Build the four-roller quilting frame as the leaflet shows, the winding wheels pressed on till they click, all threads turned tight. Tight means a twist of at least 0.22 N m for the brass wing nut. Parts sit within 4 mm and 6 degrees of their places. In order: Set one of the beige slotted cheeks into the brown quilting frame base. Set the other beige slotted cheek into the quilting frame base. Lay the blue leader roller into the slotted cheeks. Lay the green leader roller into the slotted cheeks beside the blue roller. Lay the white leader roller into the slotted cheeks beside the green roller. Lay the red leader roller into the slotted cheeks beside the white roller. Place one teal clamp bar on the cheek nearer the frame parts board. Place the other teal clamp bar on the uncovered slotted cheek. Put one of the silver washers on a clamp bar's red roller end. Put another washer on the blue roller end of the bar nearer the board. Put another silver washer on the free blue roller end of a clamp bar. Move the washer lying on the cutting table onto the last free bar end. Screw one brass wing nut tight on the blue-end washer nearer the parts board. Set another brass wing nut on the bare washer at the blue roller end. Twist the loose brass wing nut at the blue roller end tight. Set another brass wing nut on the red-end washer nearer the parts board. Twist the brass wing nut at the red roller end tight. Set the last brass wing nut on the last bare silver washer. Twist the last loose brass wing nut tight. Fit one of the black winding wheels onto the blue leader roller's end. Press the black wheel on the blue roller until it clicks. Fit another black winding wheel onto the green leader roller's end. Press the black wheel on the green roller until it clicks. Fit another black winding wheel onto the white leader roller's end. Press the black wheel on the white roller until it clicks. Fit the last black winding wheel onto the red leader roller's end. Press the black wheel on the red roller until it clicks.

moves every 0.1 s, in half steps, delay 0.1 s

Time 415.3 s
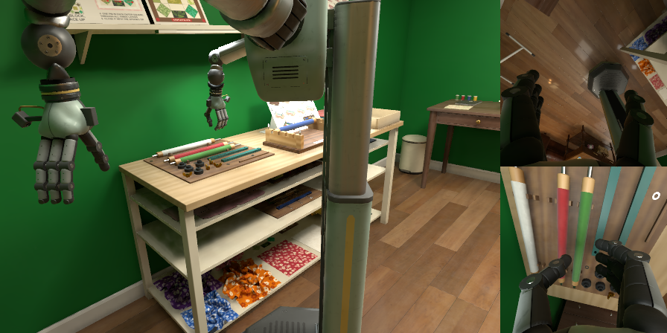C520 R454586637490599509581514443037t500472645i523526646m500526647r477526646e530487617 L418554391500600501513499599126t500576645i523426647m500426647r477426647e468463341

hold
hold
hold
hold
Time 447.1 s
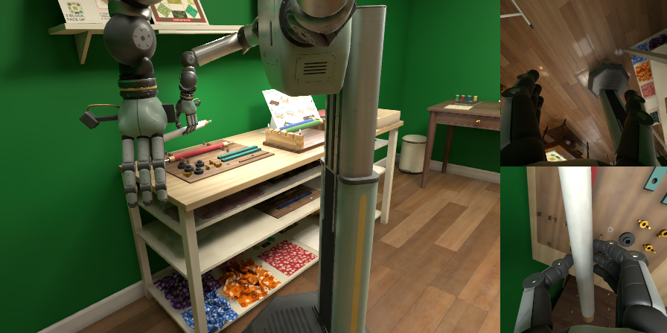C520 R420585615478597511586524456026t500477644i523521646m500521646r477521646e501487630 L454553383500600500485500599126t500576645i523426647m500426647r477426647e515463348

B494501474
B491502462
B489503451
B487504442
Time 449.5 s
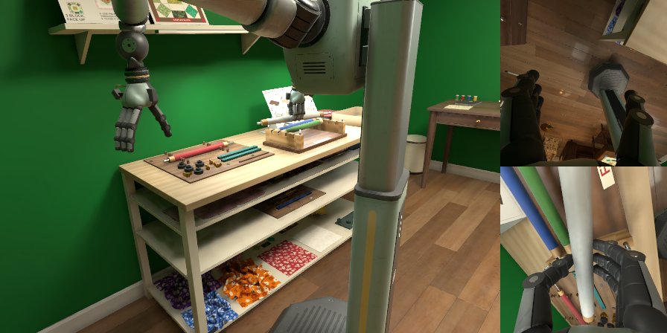C520 R552585658491597523538524411026t500477644i523521646m500521646r477521646e624487618 L429553459500600500553500585126t500576645i523426647m500426647r477426647e452463393

R545498545503484503500
R560498560505480503500
R572498571505476503500
R572498573507474504500
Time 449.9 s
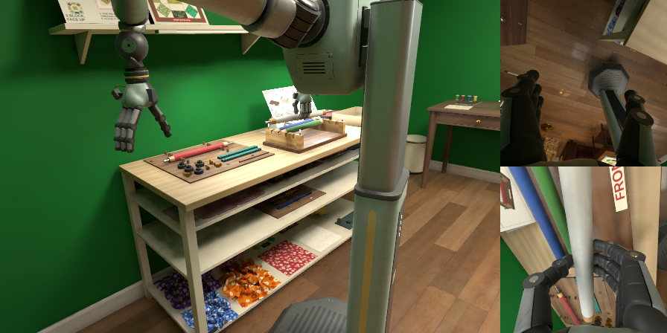C520 R562586669486596523548527417026t500477644i523521646m500521646r477521646e628483615 L429553459500600500553500585126t500576645i523426647m500426647r477426647e452463393

R574500576507474504500
R565506568505476503500
R550520552505482503500
R534532532503488503500
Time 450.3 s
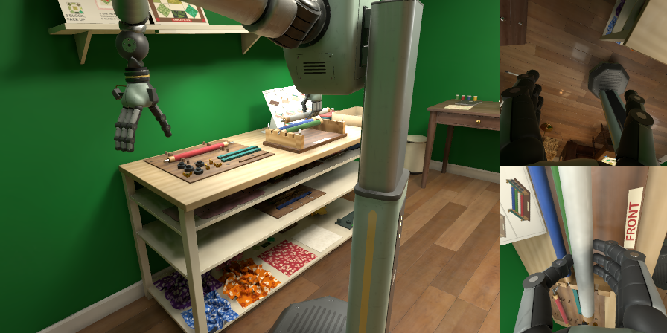C520 R577588685479595524562532428026t500477644i523521646m500521646r477521646e631481614 L429553459500600500553500585126t500576645i523426647m500426647r477426647e452463393

R517530514502494500500
R506524501
R501516496
R501508496
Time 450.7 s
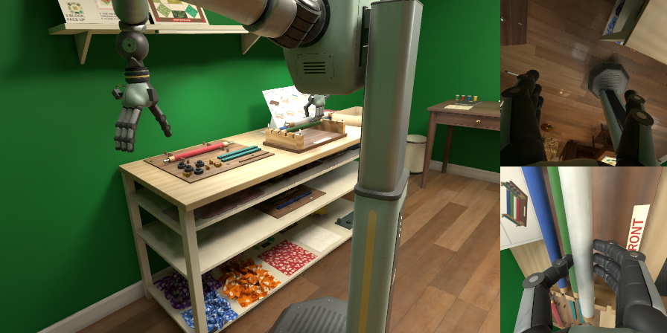C520 R580595688478595523565532431026t500477644i523521646m500521646r477521646e628484615 L429553459500600500553500585126t500576645i523426647m500426647r477426647e452463393

R501500496
R501498496
hold
hold
R499498496
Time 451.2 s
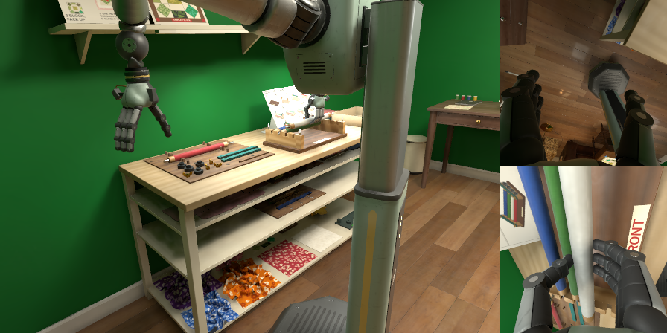C520 R580596688478595524564533431026t500477644i523521646m500521646r477521646e628485616 L429553459500600500553500585126t500576645i523426647m500426647r477426647e452463393

R499502496
R499508496
R500514498
R500522498498500500500
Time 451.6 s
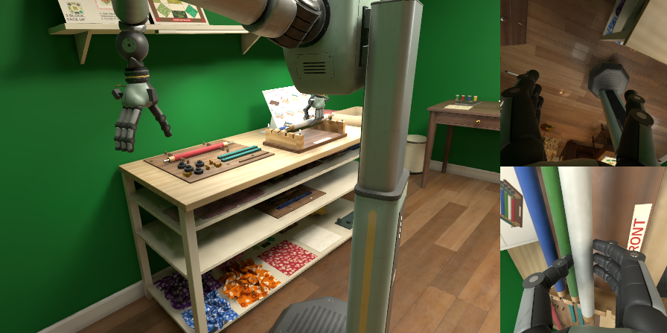C520 R580598688478595524564532431026t500477644i523521646m500521646r477521646e627486616 L429553459500600500553500585126t500576645i523426647m500426647r477426647e452463393

R501528496
R501528496
R501524496
R501514496
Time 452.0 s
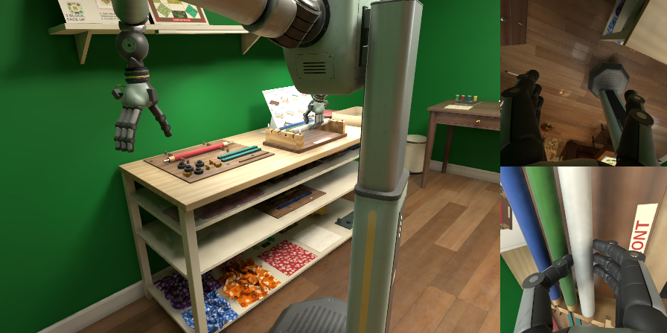C520 R580605688478595522565531430026t500477644i523521646m500521646r477521646e625490617 L429553459500600500553500585126t500576645i523426647m500426647r477426647e452463393

R501504496
hold
R501498496
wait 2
R500500498t500511496i500494498m500493498r500494498
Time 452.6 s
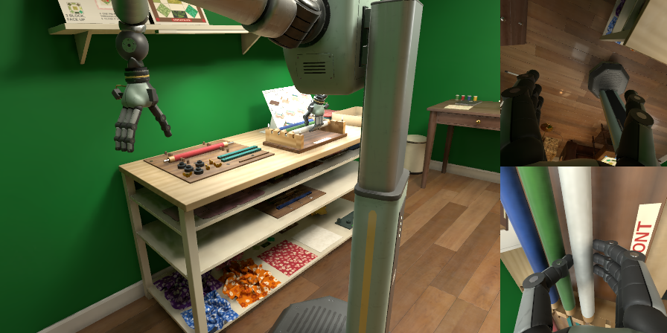C520 R580607688478595523565532430026t500477644i523521646m500521646r477521646e624491618 L429553459500600500553500585126t500576645i523426647m500426647r477426647e452463393

Rt500501500i500499500m500499500r500499500
Rt500499500i500501500m500501500r500501500
hold
R500500498t500500499i500501500m500501500r500501500
Rt500499500i500501500m500501500r500501500
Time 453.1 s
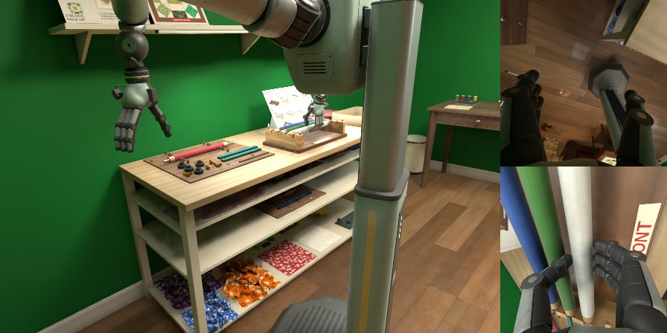C520 R580607688478595523565532430030t500475645i523522646m500522647r477522646e624491618 L429553459500600500553500585126t500576645i523426647m500426647r477426647e452463393

R503490495t500498500i500503500m500503500r500503500
R506478493
R508456492i500502500m500502500r500502500
R507438487t500499500i500502500m500502500r500502500
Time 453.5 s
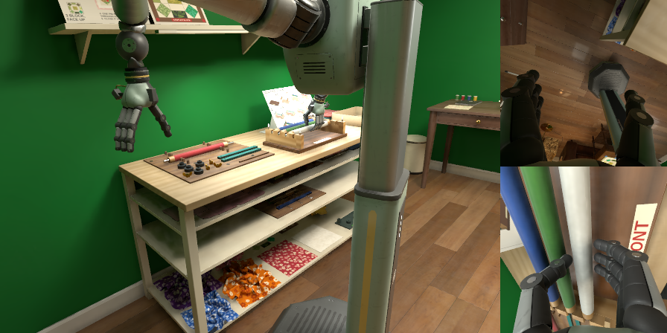C520 R580604687478595523565532430034t500473645i523524647m500524647r477524646e625490617 L429553459500600500553500585126t500576645i523426647m500426647r477426647e452463393

R496430479500502498500
R483430466497506497500
R461450444493510494500m500501500r500501500
R444472426491512494500
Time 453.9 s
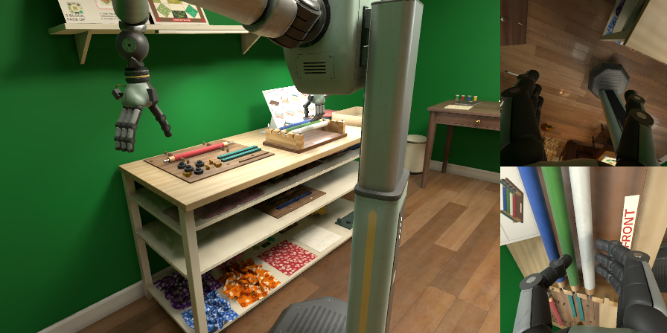C520 R578590682480595522563530428036t500473645i523526647m500526647r477526646e630481614 L429553459500600500553500585126t500576645i523426647m500426647r477426647e452463393

R433486412489514494500
R434494408488516491500
R432496407488516491500
R440494417489514494500
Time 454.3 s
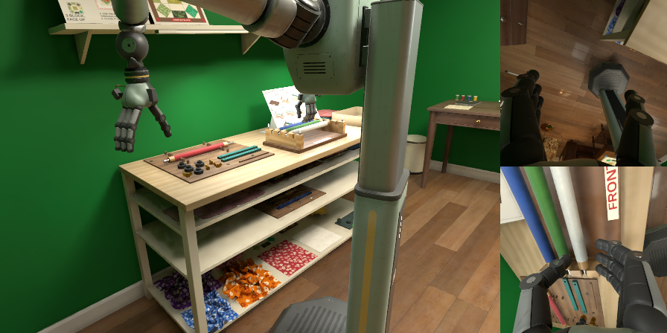C520 R564588664488598517556521420036t500473645i523526647m500526647r477526646e629482615 L429553459500600500553500585126t500576645i523426647m500426647r477426647e452462393

R453496434491512496500
R471498457493508496500
R486498479
hold
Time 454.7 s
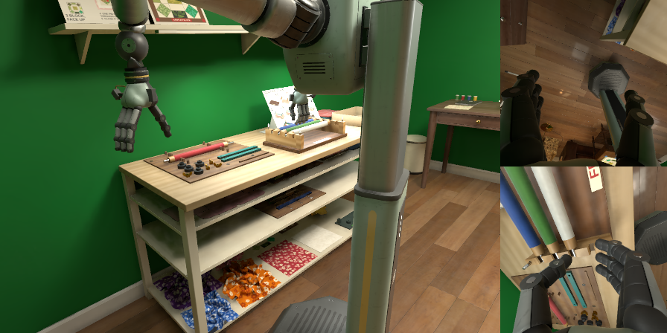C520 R555587651493599512550514415036t500473645i523526647m500526647r477526646e625486617 L429553459500600500553500585126t500576645i523426647m500426647r477426647e452463393

hold
hold
hold
R502500500
hold
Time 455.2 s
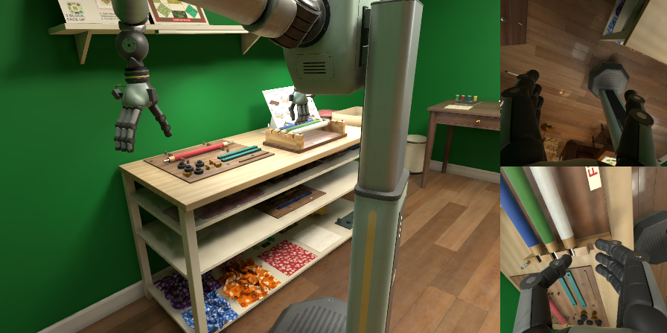C520 R556587651493599512550514415036t500473645i523526647m500526647r477526646e624486617 L429553459500600500553500585126t500576645i523426647m500426647r477426647e452463393

hold
hold
B502501504
B509504515
B518509531
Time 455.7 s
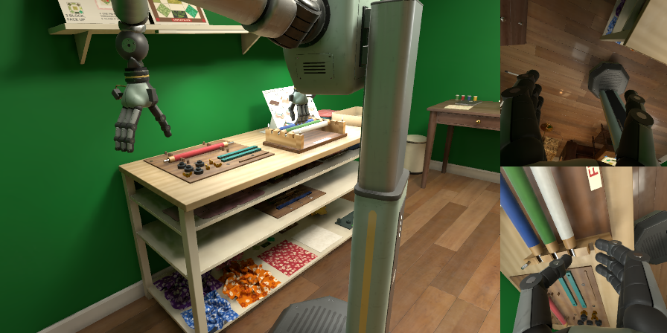C520 R555587652493599512551514415036t500473645i523526647m500526647r477526646e624486618 L429553459500600500552500585126t500576645i523426647m500426647r477426647e452463392

B526513545
B532517557
B537519565
B539521569
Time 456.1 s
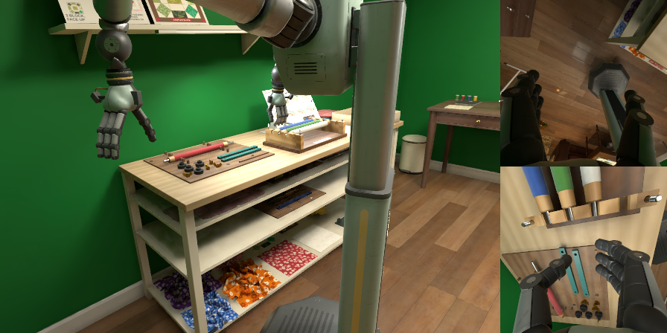C520 R522587649491599510561514422036t500473645i523526647m500526647r477526646e594487625 L421553442500600500541500591126t500576645i523426647m500426647r477426647e453463379

B538520568
B535519564
B530516554
B524512543
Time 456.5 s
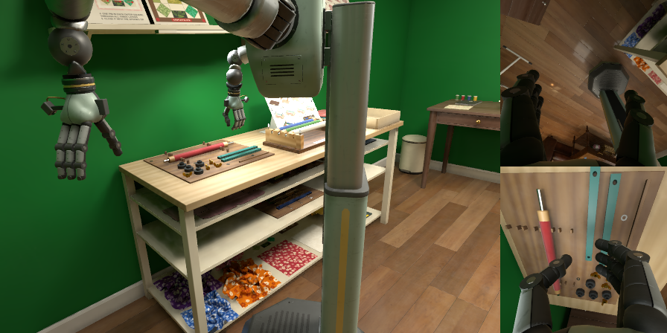C520 R470587637490599509575514436036t500473645i523526647m500526647r477526646e547486627 L413554414500600500522500598126t500576645i523426647m500426647r477426647e457463359

B515507527
hold
hold
R509500506 B500500500
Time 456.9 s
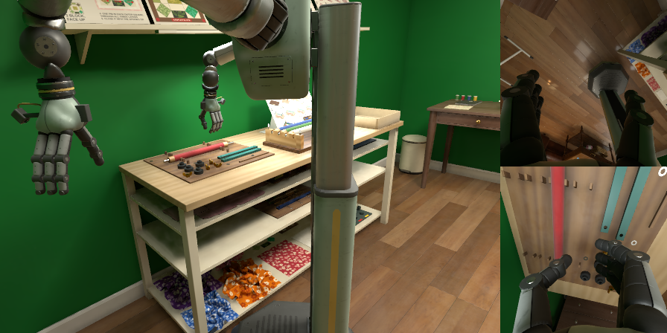C520 R448587628489599508581514443036t500472645i523526647m500526647r477526646e526486626 L411554400500600501513499599126t500576645i523426647m500426647r477426647e461463350

R506506518498502500500
R504512536497506495500
R513520564495510493500
R525526590493512492500
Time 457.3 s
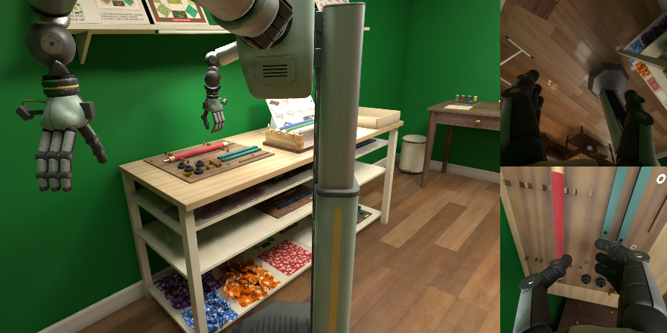C520 R451589633490599507580512441036t500473645i523526647m500526647r477526646e525487626 L412553401500600500513500599126t500576645i523426647m500426647r477426647e460462350

R536530606492514490500
R537530612492516490500
R531528603492514492500
R528524588493512492500e434538492
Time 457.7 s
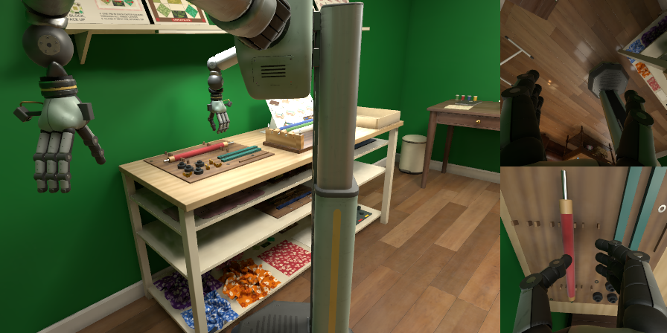C520 R456595654498600501574502433036t500472645i523526647m500526647r477526646e520493625 L412553401500600500513500599126t500576645i523426647m500426647r477426647e460463350

R523520571495512493500e427530488
R518512557497510495500e423526485
R513508536
R509506516500502498500
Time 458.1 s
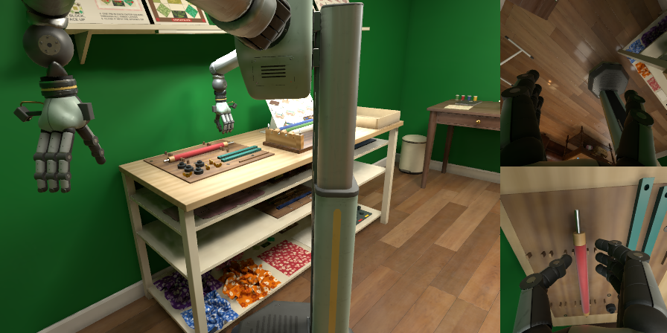C520 R461600671502600495568495427036t500473645i523526647m500526647r477526646e505500623 L412553401500600500513500599126t500576645i523426647m500426647r477426647e460463350

R505506503
hold
hold
hold
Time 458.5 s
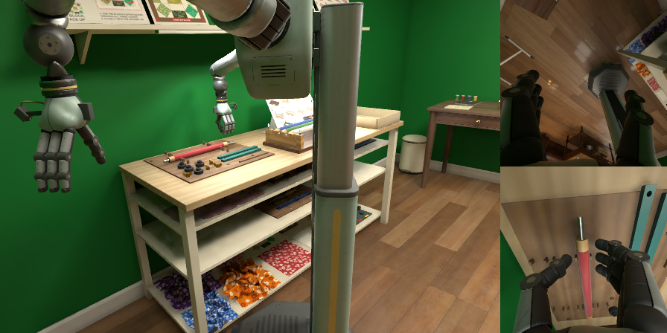C520 R461601673503600495567494426036t500473645i523526647m500526647r477526646e500502621 L412553401500600500513500599126t500576645i523426647m500426647r477426647e460463350

hold
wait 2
R503496497
hold
hold
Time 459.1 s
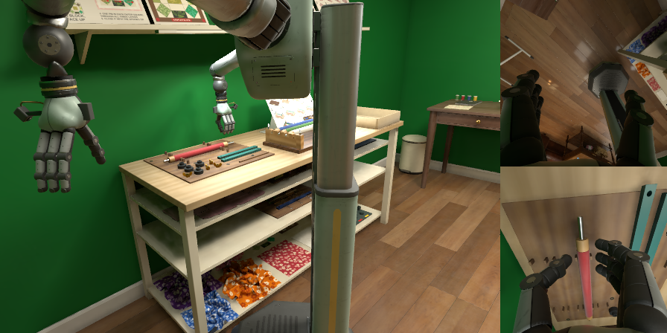C520 R461601673503600495567494426036t500473645i523526647m500526647r477526646e500502621 L412553401500600500513500599126t500576645i523426647m500426647r477426647e460463350

R491500486
R475504472
R456510456
R441514442
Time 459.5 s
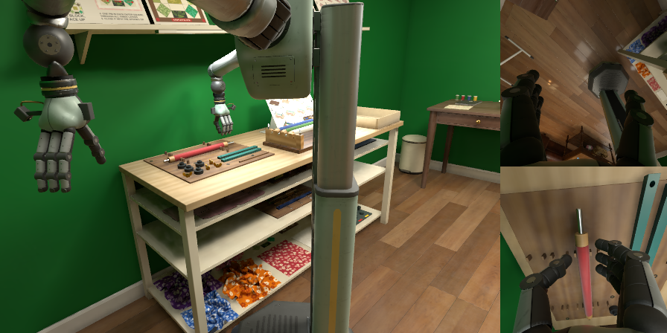C520 R458602669503600496567495426036t500472645i523526647m500526647r477526646e501502622 L412553401500600500513500599126t500576645i523426647m500426647r477426647e460463350

R431516432
R426516426
R428516429
R431520432
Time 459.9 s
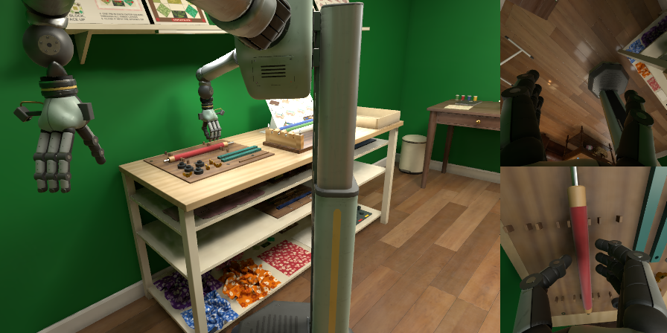C520 R442606655503600496567495426036t500472645i523526647m500526647r477526646e497504620 L412553401500600500513500599126t500576645i523426647m500426647r477426647e460463350

R443526444
R458534458
R477538474
R492536488
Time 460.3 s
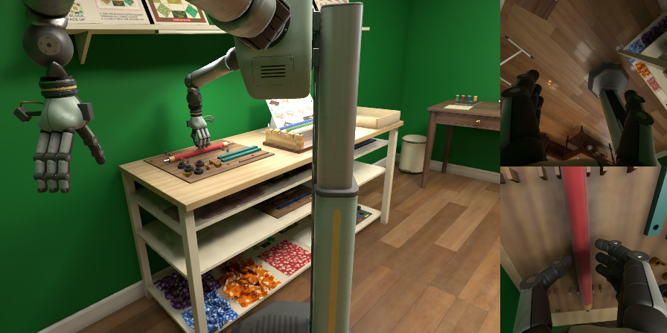C520 R431613644503600496567495426036t500473645i523526647m500526647r477526646e488509615 L412553401500600500513500599126t500576645i523426647m500426647r477426647e460463350

R501528496
R502516498
hold
Rt500499500
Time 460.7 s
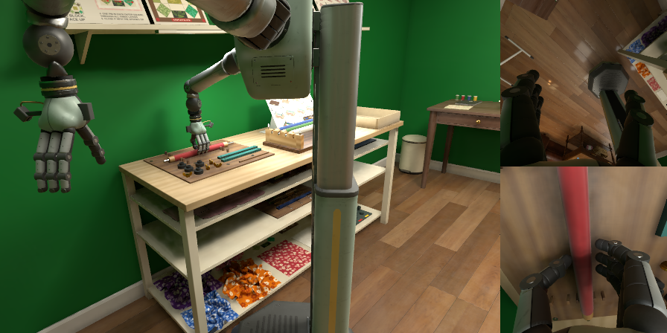C520 R430619643503600496567495426036t500472645i523526647m500526647r477526646e484513612 L412553401500600500513500599126t500576645i523426647m500426647r477426647e461463350

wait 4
R504498501
hold
hold
hold
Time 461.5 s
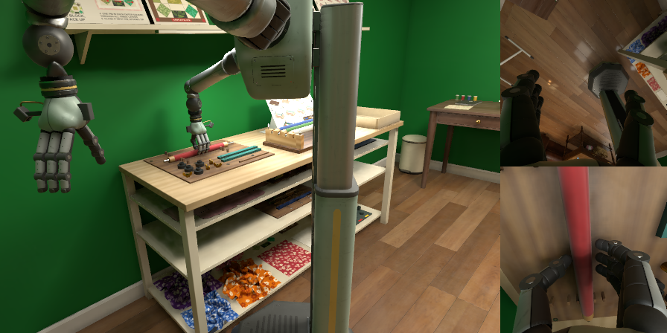C520 R430619644503600496567495426037t500472645i523526647m500526647r477526646e484513612 L412553401500600500513500599126t500576645i523426647m500426647r477426647e461463350

Rt500503500i500497500m500496500r500497500
Rt500504500i500495500m500495500r500495500
Rt500504500m500495500
Rt500501500i500495500m500495500r500495500
R503496497i500499500m500499500r500499500
Rt500508498i500497499m500496499r500497499
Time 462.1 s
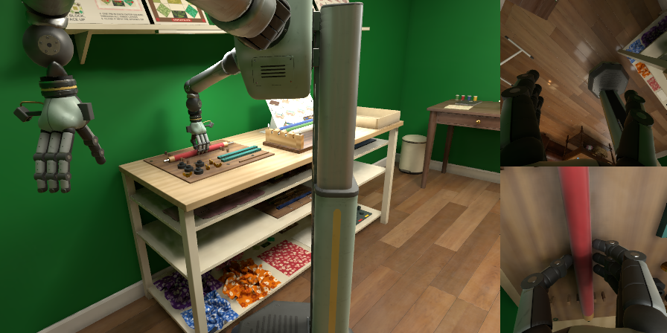C520 R430619644503600496567495426030t500474645i523521647m500521647r477522646e484513612 L412553401500600500513500599126t500576645i523426647m500426647r477426647e461463350

Rt500519493i500491497m500491497r500492497
R502496498t500529488i500486495m500486495r500487495
R502490498m500486495
R503482497i500486496m500486495r500487496
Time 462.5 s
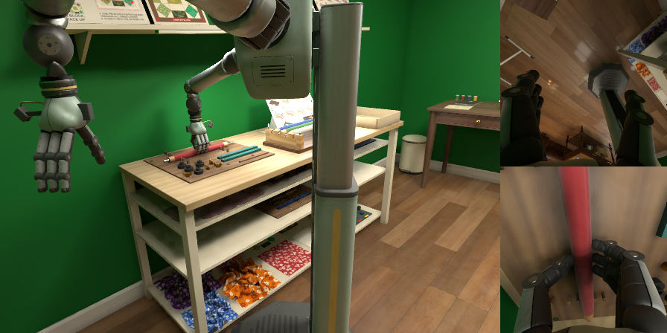C520 R430618644503600496567495426025t500477644i523519646m500520646r477520646e484513613 L412553401500600500513500599126t500576645i523426647m500426647r477426647e461463350

R504460493502498500500i500486495
R505438487503496503500t500525489
R508420475507490508500t500524490i500487495
R511410461508482510500t500523490m500487495r500488496
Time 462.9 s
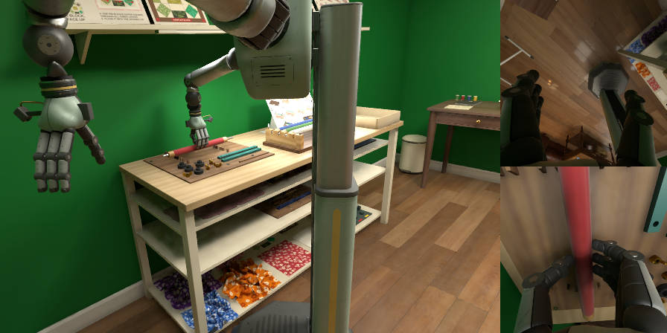C520 R431609642502600498569497428025t500477644i523520646m500520646r477520646e490509616 L412553401500600500513500599126t500576645i523426647m500426647r477426647e461463350

R512402447512474513500t500523491i500487496
R514406437513470515500i500488496m500487496
R512424443512474513500
R509448459506480510500
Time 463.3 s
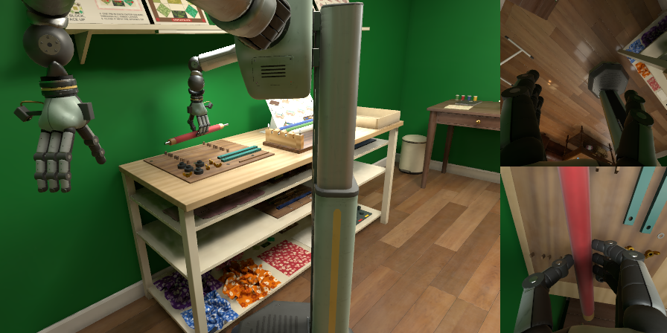C520 R433590632491599507581511442025t500477644i523520646m500520646r477520646e508498624 L412553401500600500513500599126t500576645i523426647m500426647r477426647e461463350

R505472477503488507500
hold
hold
Rt500522492
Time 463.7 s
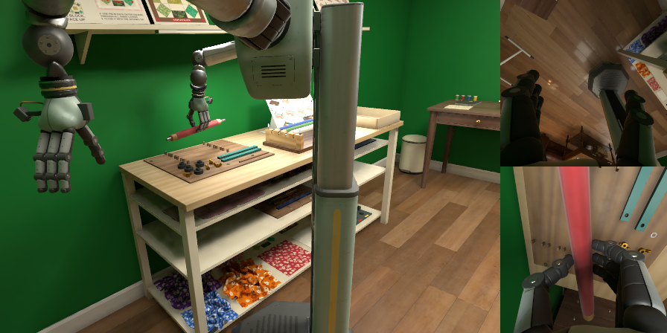C520 R434586628487599508584515449025t500477644i523520646m500520646r477520646e514494625 L412553401500600500513500599126t500576645i523426647m500426647r477426647e460463350

hold
Rr500489497 B497498494
Rm500488496 B492494483
Rt500521492 B485490469
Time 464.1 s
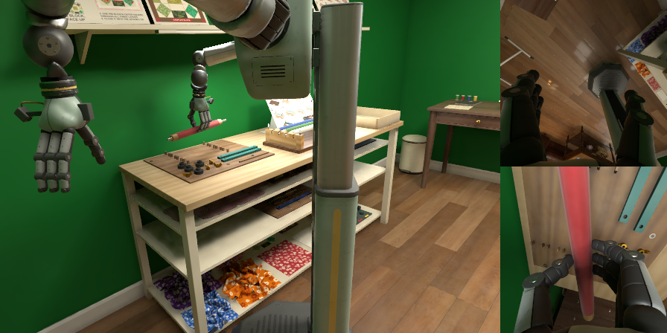C520 R436586629488599508584515448025t500477644i523519646m500520646r477520646e515494625 L411554403500600500515500599126t500576645i523426647m500426647r477426647e460463351

R507496504 B478486455
B472482444
Rt500520492i500489496m500489496 B467479436
B465478431
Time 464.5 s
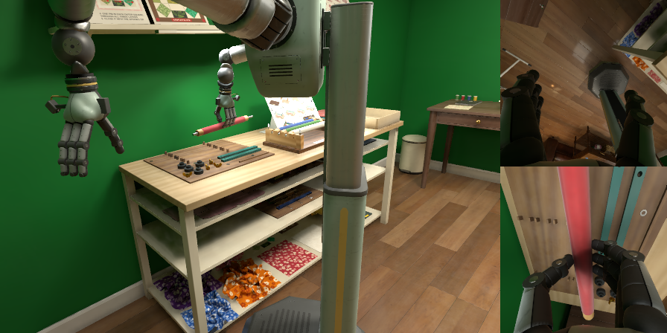C520 R471586646489599510575515436025t500477644i523519646m500520646r477520646e544493630 L413553426500600500529500596126t500576645i523426647m500426647r477426647e455463365

Rr500490496 B464478427
B464478427
Rr500490497 B465479430
B468481436
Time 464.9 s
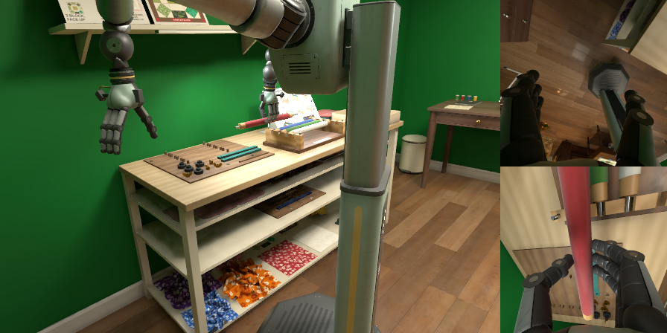C520 R526586662491599512560515421025t500477644i523520646m500520646r477520646e593493631 L422553459500600500549500587126t500576645i523426647m500426647r477426647e449463390

B473483445
B479486456
B485490469
B492495483
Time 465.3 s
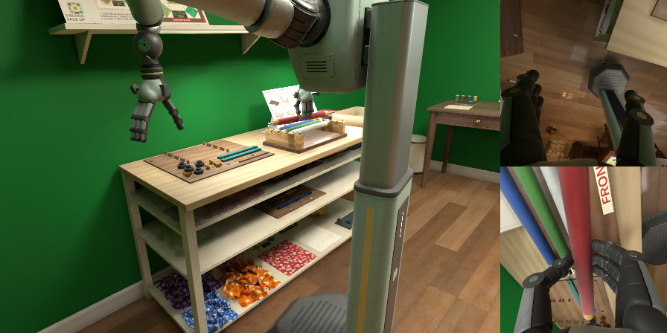C520 R567586666493599513547515413025t500477644i523520646m500520646r477520646e631494623 L433553481500600500562500579126t500576645i523426647m500426647r477426647e448463411

hold
hold
hold
hold
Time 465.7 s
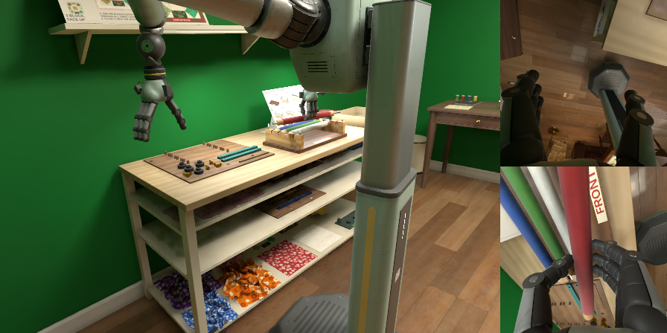C520 R570586665493599513545515412025t500477644i523520646m500520646r477520646e637494621 L433554483500600500563500578126t500576645i523426647m500426647r477426647e448463415

hold
hold
hold
hold
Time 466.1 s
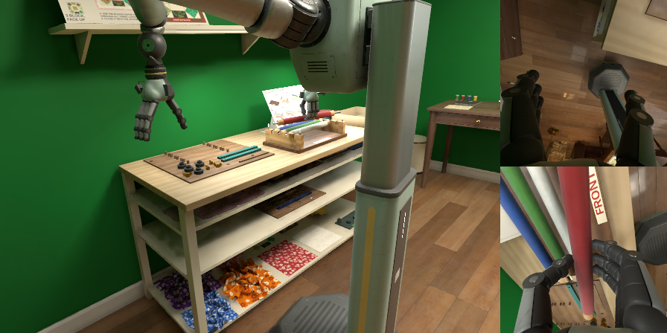C520 R571586665493599513545515412025t500477644i523520646m500520646r477520646e638494621 L434553483500600500563500578126t500576645i523426647m500426647r477426647e448463414

hold
hold
R515496507503494503500
R533498519509486504500
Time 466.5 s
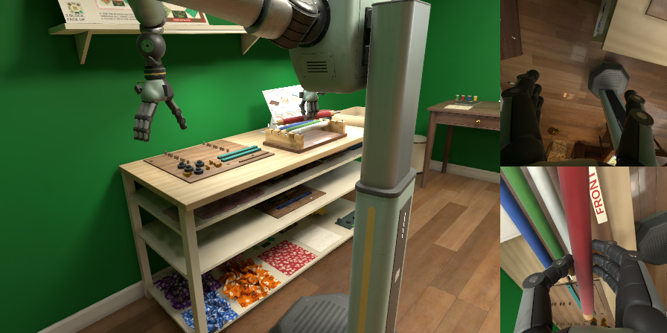C520 R570586666493599513546515412025t500477644i523520646m500520646r477520646e637494621 L433553483500600500563500578126t500576645i523426647m500426647r477426647e448463414

R556500535515478507500
R568502546518470512500
R568512546518472512500
R557524537516476510500
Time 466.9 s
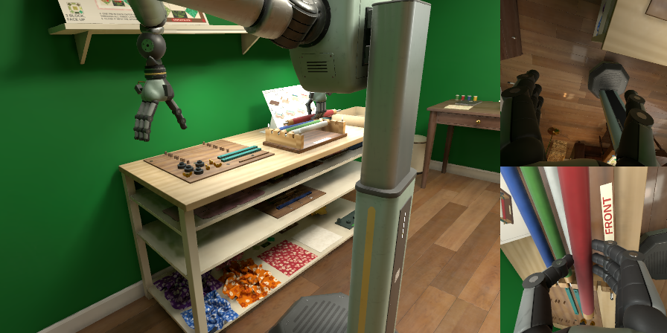C520 R582587674483596521559527424025t500477644i523520646m500520646r477520646e646488616 L434553483500600500563500578126t500576645i523426647m500426647r477426647e448463414

R535526520509486506500
R515522507503494503500
R502516500
R500510498
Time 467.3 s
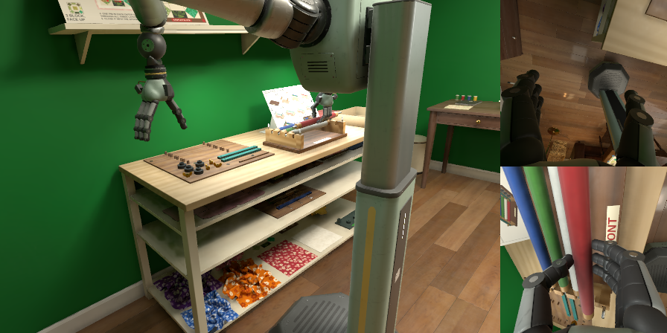C520 R588594679478594524564533431025t500477644i523520646m500520646r477520646e650486614 L434553484500600500563500578126t500576645i523426647m500426647r477426647e448463415

R501502496502500500500
hold
hold
hold
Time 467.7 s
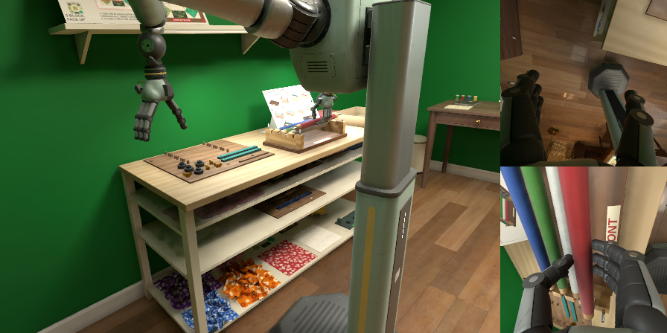C520 R588595679477594525564534431025t500477644i523520646m500520646r477520646e650486614 L434553483500600500563500578126t500576645i523426647m500426647r477426647e448463414

R500498498
R500502498498500502500
R501506496
R501510496498498502500
R498514498
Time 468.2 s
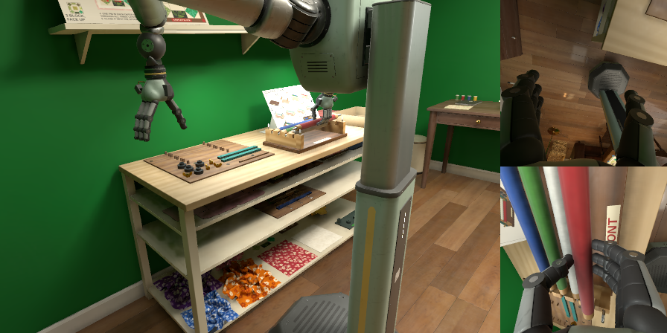C520 R588596679477594524564533430025t500477644i523520646m500520646r477520646e649487614 L434553483500600500563500578126t500576645i523426647m500426647r477426647e448463415

R500520498498500500500
R500524498
R499526496
R501524496
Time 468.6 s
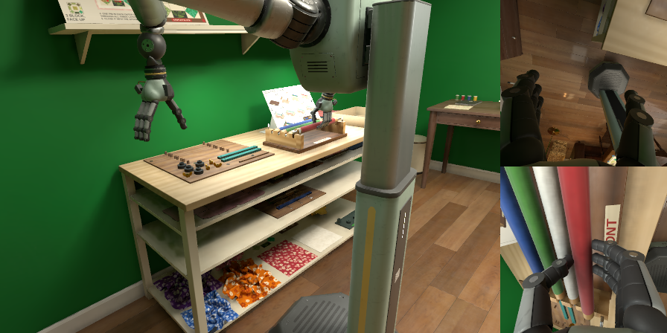C520 R588601679477595522564532430025t500477644i523520646m500520646r477520646e647490616 L434553483500600500563500578126t500576645i523426647m500426647r477426647e448463414

R503520497
R501512496
R501504496
R501502496
